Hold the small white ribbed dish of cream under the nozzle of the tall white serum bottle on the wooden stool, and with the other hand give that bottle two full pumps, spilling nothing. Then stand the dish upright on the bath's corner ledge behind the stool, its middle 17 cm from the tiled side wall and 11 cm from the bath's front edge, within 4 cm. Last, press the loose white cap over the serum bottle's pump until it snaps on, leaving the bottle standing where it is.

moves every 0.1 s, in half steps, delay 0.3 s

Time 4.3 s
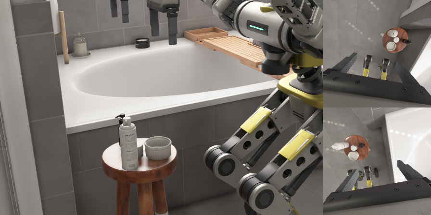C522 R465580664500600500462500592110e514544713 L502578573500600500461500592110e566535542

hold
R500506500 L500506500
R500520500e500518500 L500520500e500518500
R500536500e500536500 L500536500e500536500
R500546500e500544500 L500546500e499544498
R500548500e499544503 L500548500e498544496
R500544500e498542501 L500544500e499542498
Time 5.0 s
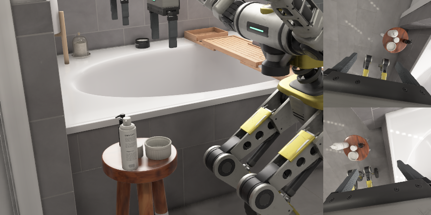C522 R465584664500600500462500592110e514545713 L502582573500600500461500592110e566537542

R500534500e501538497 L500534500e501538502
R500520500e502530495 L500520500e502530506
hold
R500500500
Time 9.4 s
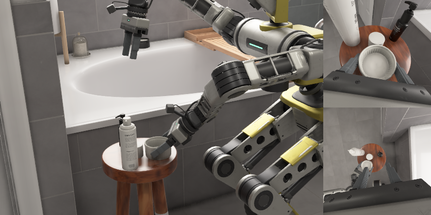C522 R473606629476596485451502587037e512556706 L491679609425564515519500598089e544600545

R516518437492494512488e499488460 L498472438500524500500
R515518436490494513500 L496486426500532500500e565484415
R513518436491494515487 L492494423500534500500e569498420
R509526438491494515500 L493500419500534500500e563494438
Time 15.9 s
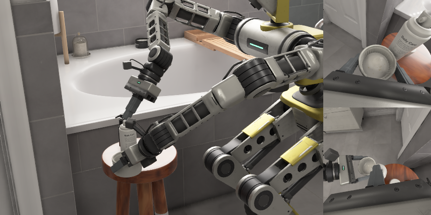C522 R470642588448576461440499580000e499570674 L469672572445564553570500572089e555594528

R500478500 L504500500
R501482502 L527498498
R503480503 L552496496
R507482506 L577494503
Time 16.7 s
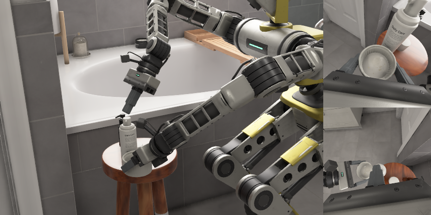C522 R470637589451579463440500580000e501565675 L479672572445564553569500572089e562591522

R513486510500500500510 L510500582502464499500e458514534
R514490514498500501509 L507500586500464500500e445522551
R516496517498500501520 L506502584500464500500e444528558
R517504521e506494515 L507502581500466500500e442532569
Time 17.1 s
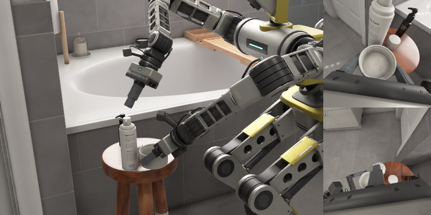C522 R472632590451579463440500580000e502563678 L489672584436564541554500584089e563591521

R519510520501502502520e503494512 L508506572500468500500e448534573
R520514522499502503500e499498513 L504518548501480502500e464536556
R521522526498502501513 L502536521501492502500
R521518526 L500532504
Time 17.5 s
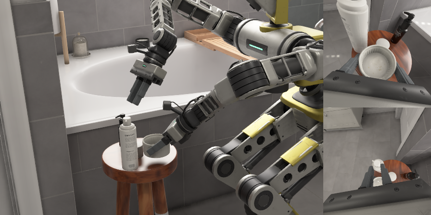C522 R476632594451579462440500580020e503561681 L490672602427565523530499596089e551596533

R521518524501500502512 L500526500498498501521
R521518524499500503500 L500514500
R522520523498500501513
R521520526500502500500
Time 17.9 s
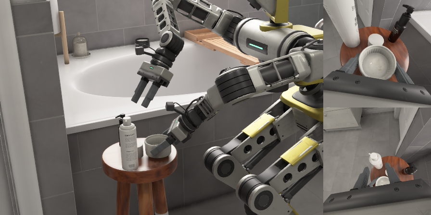C522 R481635599449578462441500580046e503562685 L491678609425564516520499598089e546604541

R521520526501502502512 L504498498
R521518524 L519480494
R521518524498500501512 L537460489
R521516524498500501500 L549446478501502502500e521458461
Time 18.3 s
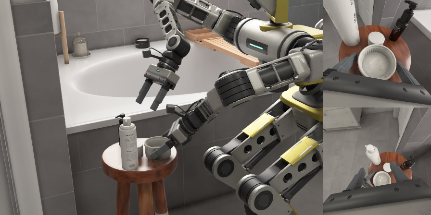C522 R485639605448577462441500581071e503563688 L491679609425564515519500598110e546605542

R520518522499502503509 L548440463503504507486e535458447
R517516521 L520452442506508519500e555480428
R516514517500500500506 L490468422509514527474e579504412
R512510514500500500500e499502503 L477476412510516530500e602528406
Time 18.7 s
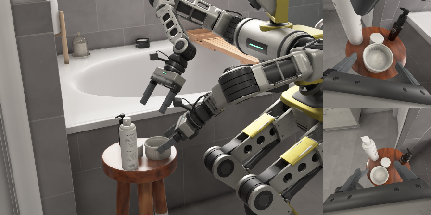C522 R490643610447576462441500581095e502566692 L498672607424564515520500598110e549600537

R512514513499502503500 L477480412508514531468e611546418
R514530507498502505500 L481486428506512526500e593540443
R519550499495504509500 L486490445504510520500e566526466
R524566495492508512500 L492494471e534512484
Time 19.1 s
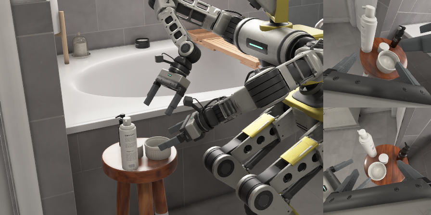C522 R493646614446575462442500581110e501567693 L499663591416548526529498596108e565599518

R528572495490508513500
R524560496491506510500
R516542498495504509500
R508522499
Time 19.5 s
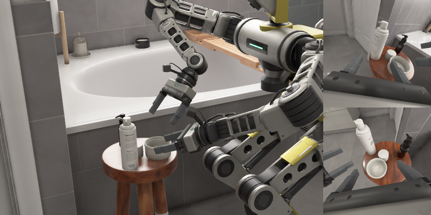C522 R497656614440570461445499584110e497577685 L496660579412535533536500593078e580605510

R502508499498500501500
R500500500
hold
hold
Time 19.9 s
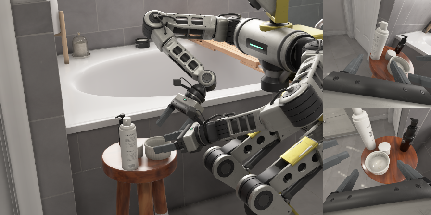C522 R501666614435565460448500585110e494589676 L496660579412535533535500594078e580606510

R500500500
hold
L503498501
hold
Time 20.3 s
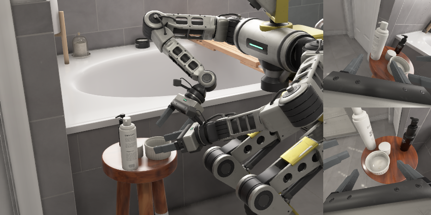C522 R501666614435564460448501585110e494589676 L496660579412535533535500594078e580606510

hold
hold
R486520493
R474540485e500514483
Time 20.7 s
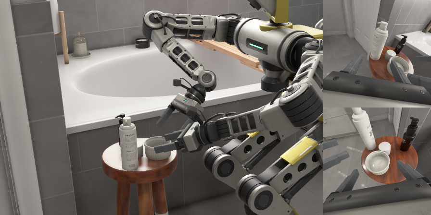C522 R501666614435564460448501585110e494589676 L496660579412535533535500594078e580605510

R470548480e504498457
R468544479e511480437
R468536481e513476441
R472526483e510484457
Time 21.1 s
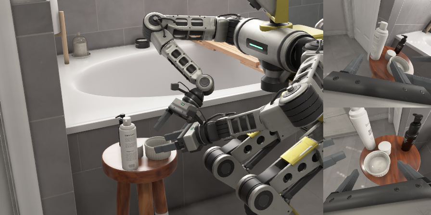C522 R498670612435564460448501585110e494591675 L496660579412535533535500594078e580605510

R485514491e507494475
Re503498492
R500500500
R500500500500500500492
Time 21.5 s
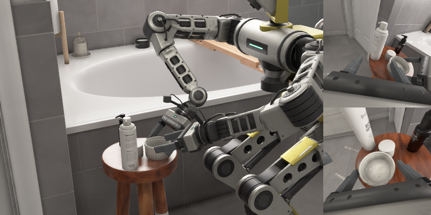C522 R492678608435564460448501585110e496587663 L496660579412535533535500594078e580605510

hold
hold
hold
R500500500500500500474
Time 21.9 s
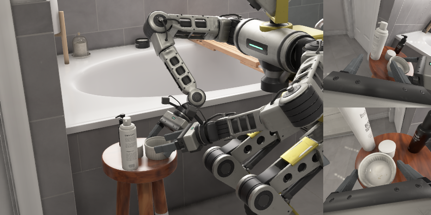C522 R491679607435564460448500585103e496587662 L496660579412535533535500594078e580606510

hold
hold
hold
hold
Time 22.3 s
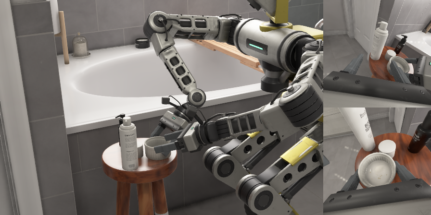C522 R491679607435564460448500585089e496587662 L496660579412535533535500594078e580606510

hold
R501496502
R505474502e495496526
R506448509e491488553
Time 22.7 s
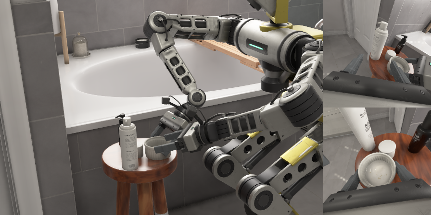C522 R491679607435564460448500585089e496587662 L496660579412535533535500594078e580606510

R499430529500506500500e491486584
R490426549500510500500e494492608
R478444574501516502500e499514626
R466468592501520502500e510534636
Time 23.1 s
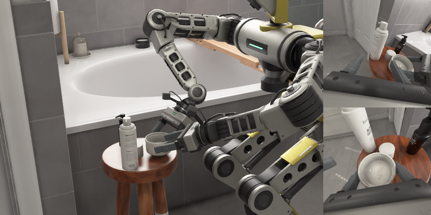C522 R492673608435565460448500585089e495585668 L496660579412535533535500594078e580605510

R461482600500522500500e525542641
R459482601498522501500e541538639
R455484601500524500500e553534625
R451490598501522502500e561530607
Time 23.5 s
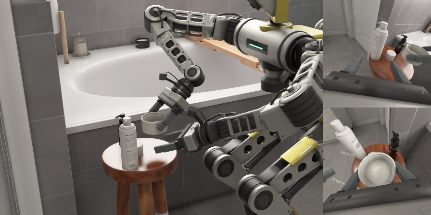C522 R488661624431565468458500591089e496588695 L496660579412535533535500594078e580606510

R445496594501518502500e566524594
R441498589500512500500e572520587
R436504587500510500500
R433510584501510502500
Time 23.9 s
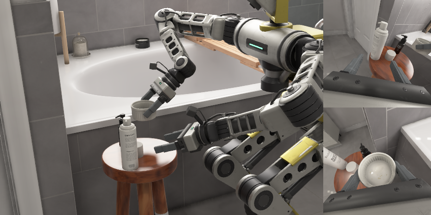C522 R478658646427565480473500596089e507595722 L496660579412535533535500594078e580606510

R431512580500508500500
R430512578500508500500
R430514576500508500500
R430516576500508500500
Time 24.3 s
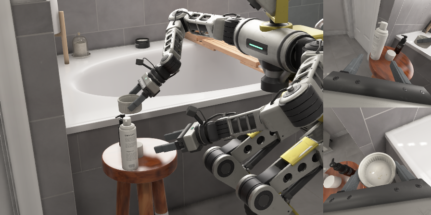C522 R464659665425564486482500598089e521599738 L496660579412535533535500594078e580606510

R430514578499508503500
R430514578501508502500
R430514578500508500500
R430512576500508500500
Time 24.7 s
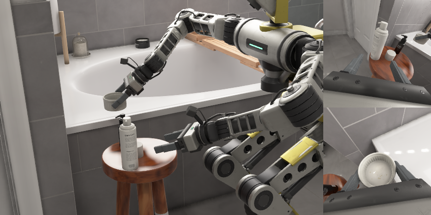C522 R448663682424565490487500599089e527599742 L496660579412535533535500594078e580606510

R431512575500508500500
R436516571500508500500
R452532552
R473546528
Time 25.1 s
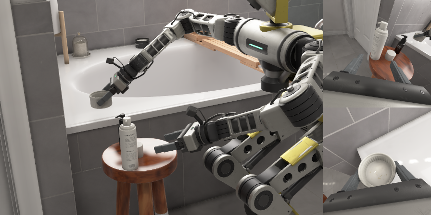C522 R432666699424564495493500600089e526600742 L496660579412535533535500594078e580606510

R489544511500502500500
R499534503
R502524499
R501518497
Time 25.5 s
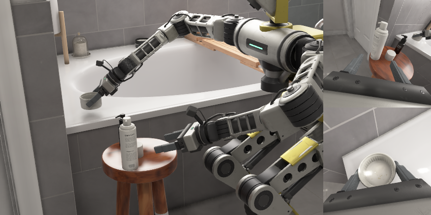C522 R422673711424565497496500600089e521601737 L496660579412535533535500594078e580606510

R500510500
hold
hold
R502504499500500500521
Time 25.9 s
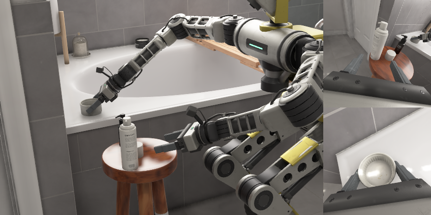C522 R421679711424564498497500600089e519604736 L496660579412535533535500594078e580606510

R504500500
R520482501
R537460500
R555446493
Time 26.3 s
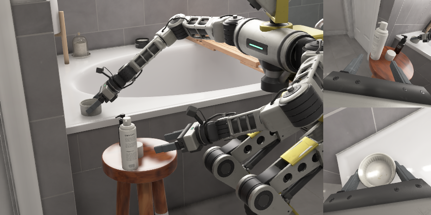C522 R421679711423564498497500600097e519604736 L496660579412535533535500594078e580606510

R568442481502498499500
R570456454501496497500
R566474428499492498497
R560484415499492498500
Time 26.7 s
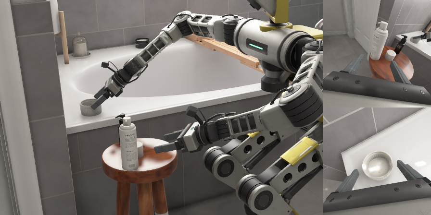C522 R429672711423564498497500600110e527601742 L496660579412535533535500594078e580606510

R559490411501492497500
R558492409501492497500
R558490409499492498500
R557490412499490498500
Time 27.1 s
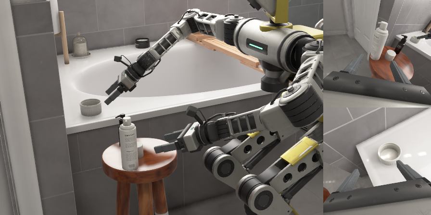C522 R444665697424565495493500600107e533600746 L496660579412535533535500594078e580606510

R557492412499490498496
R559492411499492498500e450496467
R559490411501492497500e446500457
R557488412501492497500e442502452
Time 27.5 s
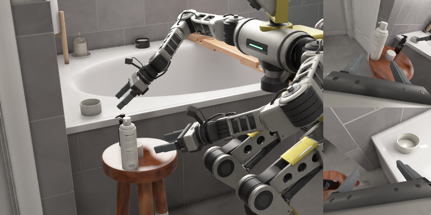C522 R457662677426566490486500599107e528601743 L496660579412535533535500594078e580606510

R559494411501492497500
R554494409499492498500
R548500405499490498486
R535510401501484497500
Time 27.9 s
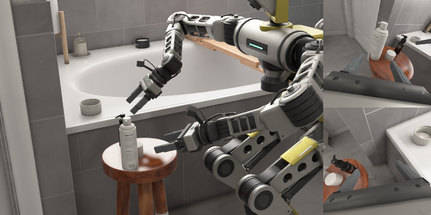C522 R470660658428567486480500598103e517601734 L496660579412535533535500594078e580606510

R523520398500478496483
R512528398500476496500e463508414
R503532402501476497494e471510419
R500526420501480497500
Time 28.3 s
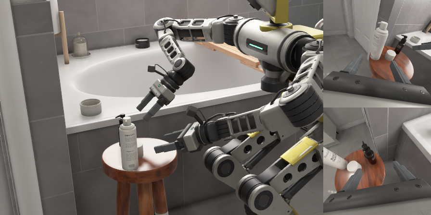C522 R480660637430568480472500596089e503604716 L496660579412535533535500594078e580606510

R500520446501486497500
R499510472499492498500
hold
R500500500
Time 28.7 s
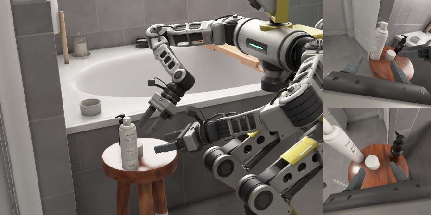C522 R481667616436570469457500590072e496606699 L496660579412535533535500594078e580605510

hold
R497502499
R487518495
R476536488
